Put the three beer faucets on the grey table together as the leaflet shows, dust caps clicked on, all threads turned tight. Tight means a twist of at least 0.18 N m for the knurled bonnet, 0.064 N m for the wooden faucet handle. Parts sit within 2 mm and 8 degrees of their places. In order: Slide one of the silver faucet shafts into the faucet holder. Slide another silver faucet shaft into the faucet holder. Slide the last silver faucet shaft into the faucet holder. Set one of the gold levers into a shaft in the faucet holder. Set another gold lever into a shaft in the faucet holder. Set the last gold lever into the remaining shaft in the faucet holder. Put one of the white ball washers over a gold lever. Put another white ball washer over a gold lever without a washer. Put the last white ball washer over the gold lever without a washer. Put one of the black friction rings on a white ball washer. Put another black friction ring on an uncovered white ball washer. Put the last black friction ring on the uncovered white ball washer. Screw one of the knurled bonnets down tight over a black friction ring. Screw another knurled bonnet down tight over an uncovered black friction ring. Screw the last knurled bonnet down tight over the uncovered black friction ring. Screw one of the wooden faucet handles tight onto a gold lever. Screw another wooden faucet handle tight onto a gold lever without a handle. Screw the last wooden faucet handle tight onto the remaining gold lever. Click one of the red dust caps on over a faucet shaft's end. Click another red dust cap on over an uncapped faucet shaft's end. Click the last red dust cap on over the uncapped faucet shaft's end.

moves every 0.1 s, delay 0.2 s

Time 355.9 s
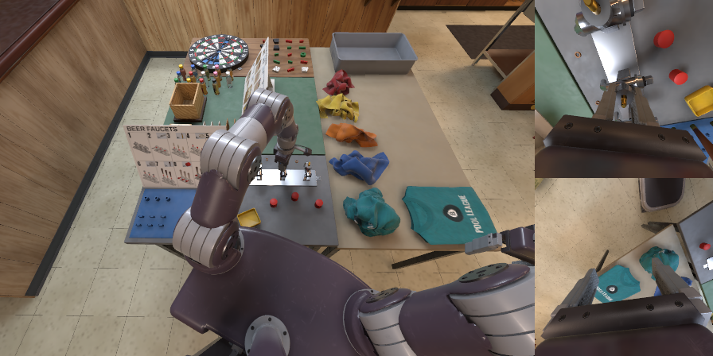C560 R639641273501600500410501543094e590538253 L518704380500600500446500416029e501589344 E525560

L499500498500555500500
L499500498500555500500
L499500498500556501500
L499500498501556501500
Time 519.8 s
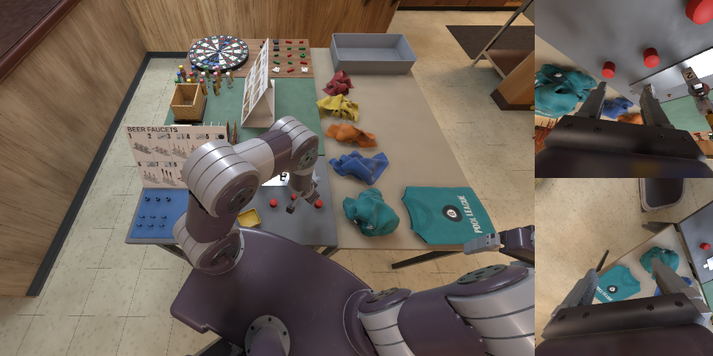C560 R639642273501600500410501543094e590538254 L544706346531591529436497577060e512586317 E525560

L510510498
L504504499501501498500
hold
hold
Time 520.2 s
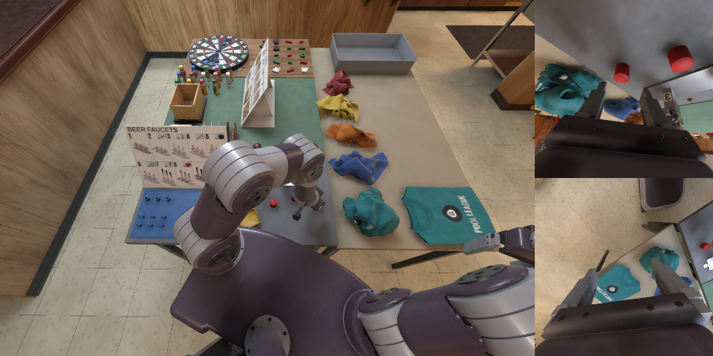C560 R639642273501600500410501543094e590538254 L553714345539587530438500579060e516596316 E525560

hold
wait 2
L499500500
hold
hold
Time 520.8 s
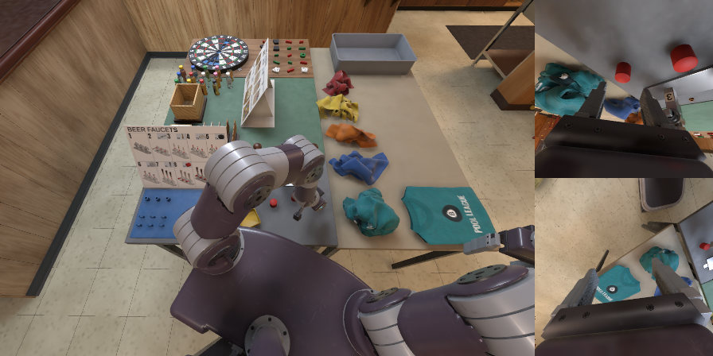C560 R639642273501600500410501543094e590538254 L553714345540586531439500579060e517597316 E525560

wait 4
L501507500
L503516501500501500486
L505521501
L506522502
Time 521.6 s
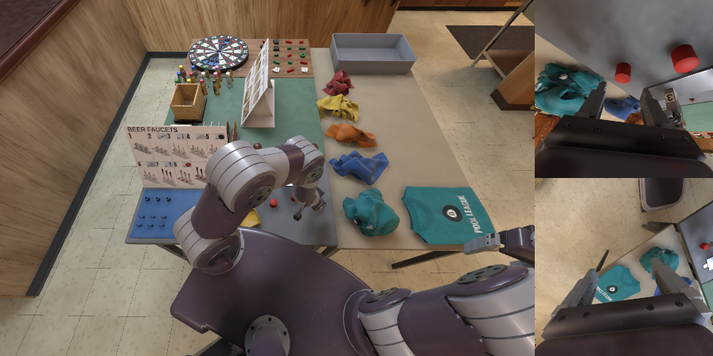C560 R639642273501600500410501543094e590538254 L554716345540586531439500579060e517598316 E525560

L506521503
L505517504
L503512503
L501506502
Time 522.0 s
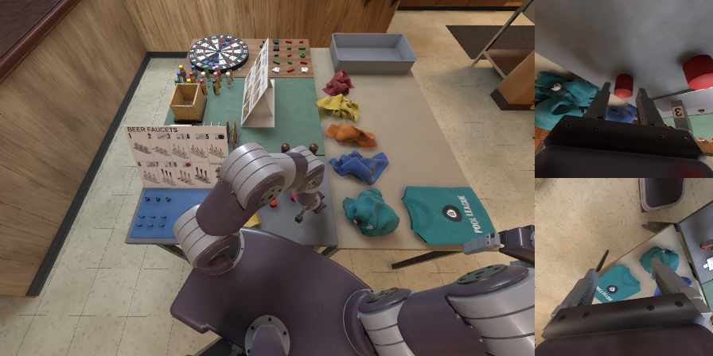C560 R639642273501600500410501543094e590538254 L557726346540587530439500579046e519609317 E525560

L500503500
hold
hold
L499498500500500500482
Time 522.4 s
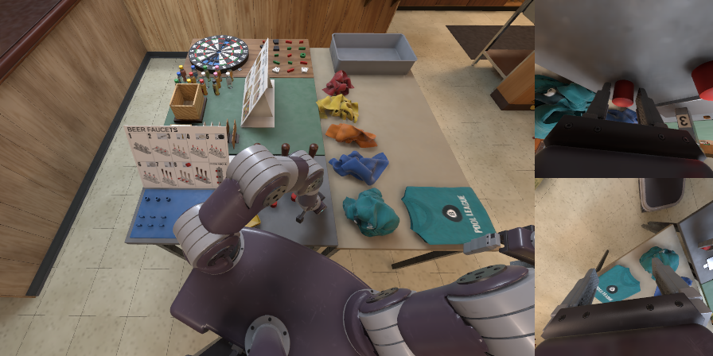C560 R639642273501600500410501543094e590538254 L558730347540587530439500580046e520613318 E525560

hold
hold
hold
hold
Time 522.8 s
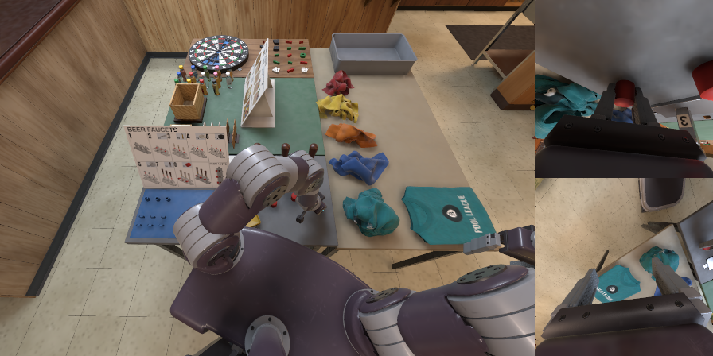C560 R639642273501600500410501543094e590538254 L558730347540587530439500580032e520613318 E525560

L499500499500500499495
hold
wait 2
L499487500501500499500
L499474500503501498500
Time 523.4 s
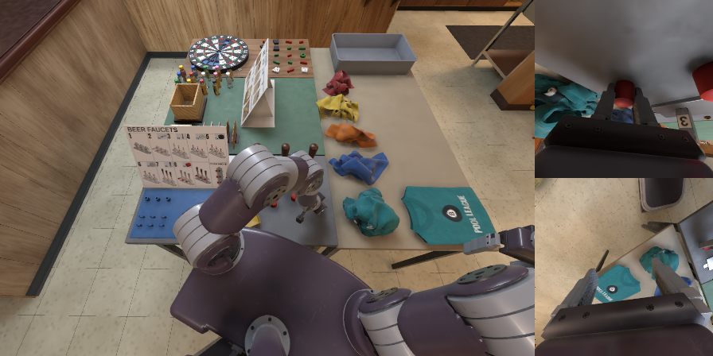C560 R639642273501600500410501543094e590538254 L558730347540586530439500579032e520613318 E525560

L497470500507506499500
L495470501513512502500
L494476502521521507500
L493482502528528512500
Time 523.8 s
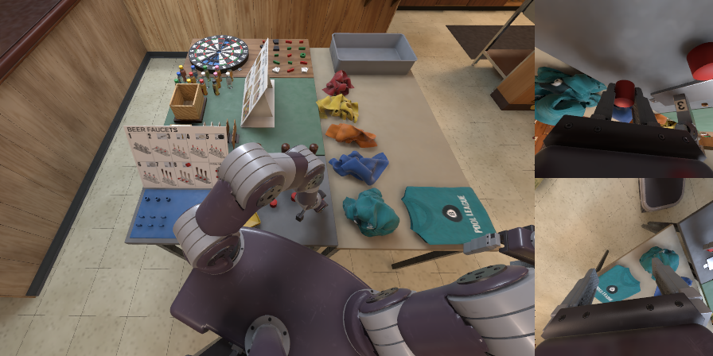C560 R639642273501600500410501543094e590538254 L558721347543584533443497582032e518605317 E525560

L491486503532529517500
L490489505533528520500
L489492506533526523500
L489495507533524525500
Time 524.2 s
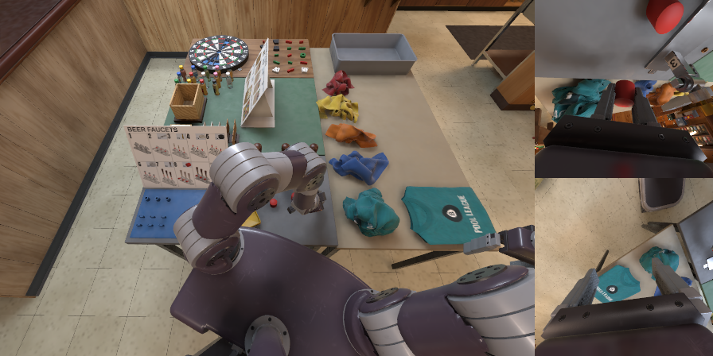C560 R639642273501600500410501543094e590538254 L555713348545576547480457588032e518601314 E525560

L489498509532522528500
L489499510531520530500
L489501511529518533500
L490503511527516534500
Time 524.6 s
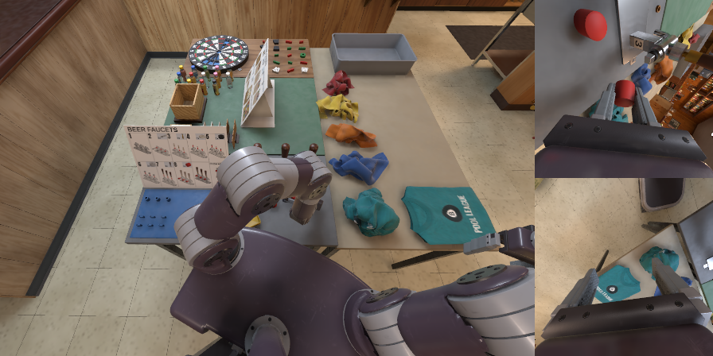C560 R639642273501600500410501543094e590538254 L551711352540565565533424556032e522604310 E525560

L491503510523512532500
L492502509519509528500
L493501507514507523500
L494500504510505518500
